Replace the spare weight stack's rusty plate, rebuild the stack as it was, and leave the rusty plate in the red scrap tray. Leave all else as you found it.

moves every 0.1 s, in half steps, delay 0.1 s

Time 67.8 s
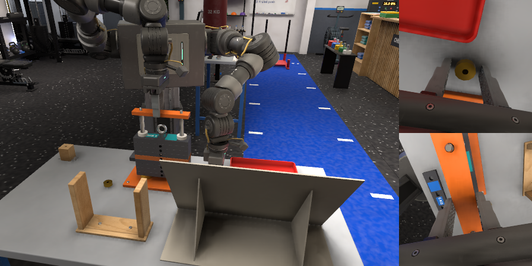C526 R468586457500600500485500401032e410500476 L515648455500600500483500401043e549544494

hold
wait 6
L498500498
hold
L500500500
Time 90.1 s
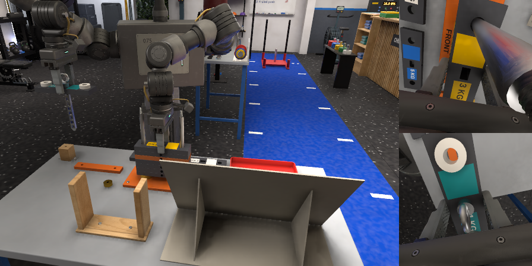C526 R395570466500600500485500401050e344491501 L470616457500600501485501401050e515522493

Le500496502
hold
hold
hold
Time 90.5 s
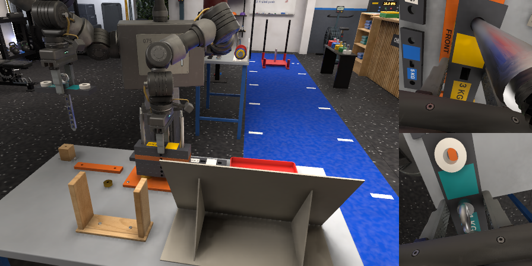C526 R395570466500600500485500401050e344491501 L470616457500600500485500401050e515522494

hold
L502490502
L502478502
L502448502
L500416502
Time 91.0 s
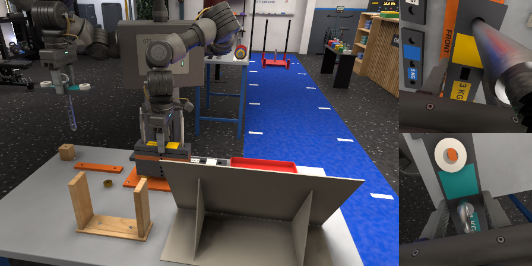C526 R395570465500600500485500401050e344491501 L471613457500600501485501401050e516520494

L500390502
L500372502
L500368502
L500370504e487422541
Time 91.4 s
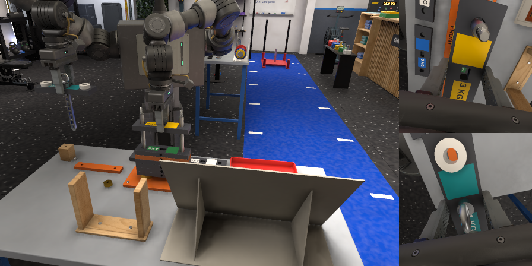C526 R395570466500600500485500401050e344491501 L471591457500600501485501401050e515507500

L503374506e485426543
L513382512e493430545
L537418532e533434544
L564462554e581450533
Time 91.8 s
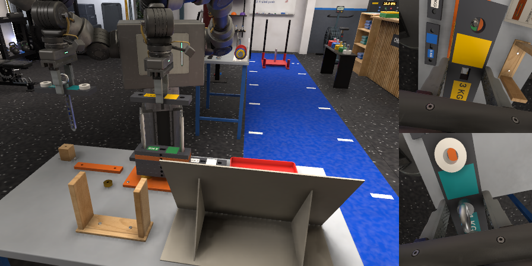C526 R394571465500600500485500401050e344491501 L473570459500600500485500401050e515493508

L581510568e611478519
L583540566e614504507
L576560561e603520500
L568570558e591530496
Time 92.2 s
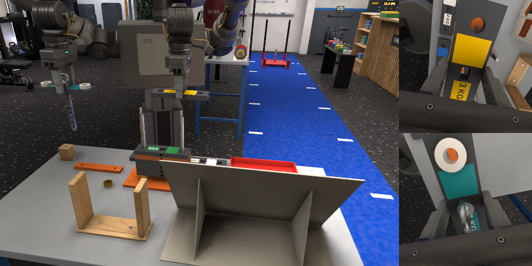C526 R395570466500600500485500401050e344491501 L489578471500600500485500401050e537492510

L558576555e580540491
L553582548500500500500e568554486
L548590542e557562480
L541596533e541566478
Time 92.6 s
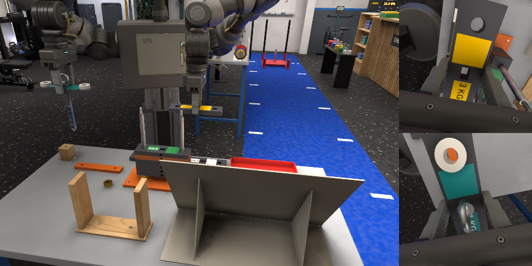C526 R395570466500600500485500401050e344491501 L500596480500600500485500401050e551503507

L529600525e525568475
L520606520e513574471
L510606515e503576470
L505606509e495582469
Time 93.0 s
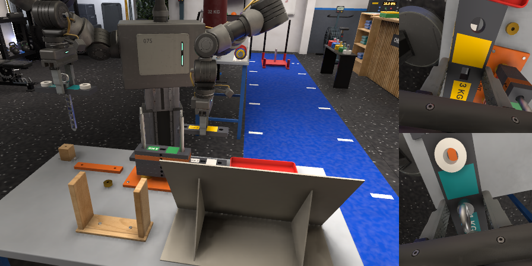C526 R395570465500600500485500401050e344491501 L504618484500600500485500401050e555518501

L502604504e491580473
L502596504e489580477
L500574504e492562485
L500546502e493540491
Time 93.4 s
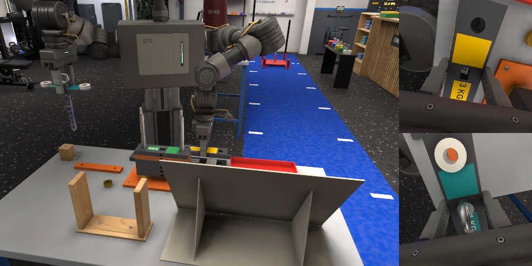C526 R395570465500600500485500401050e344491501 L505639485500600500485500401050e553534496

L500528502e494524495
L500516504e498516498
L500508504e498506498
Le498500500
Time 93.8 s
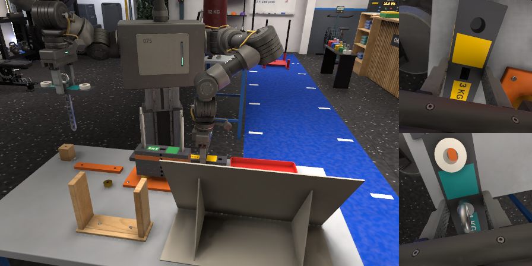C526 R395570466500600500485500401050e344491501 L504644485500600500485500401050e553538495

hold
hold
hold
L502502502500500500515
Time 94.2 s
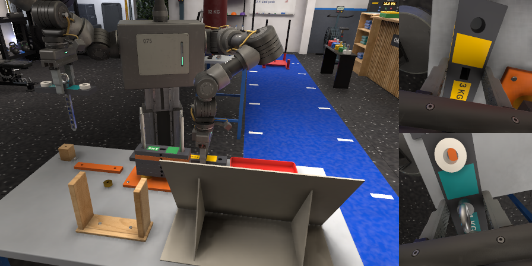C526 R395570466500600500485500401050e344491501 L504644485500600500485500401050e553538495

hold
L502500502
L502494502
L502462502
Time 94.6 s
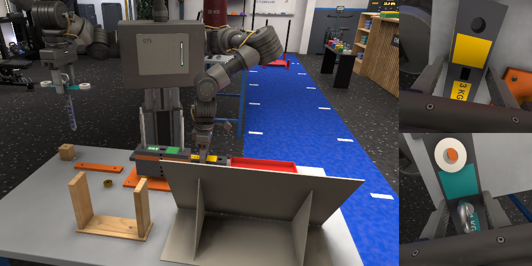C526 R395570466500600500485500401050e344491501 L504644485500600500485500401065e553538495

L500426502e507436513
L500392502e510412521
L498374502500500500505e509404527
L488372499e499402530
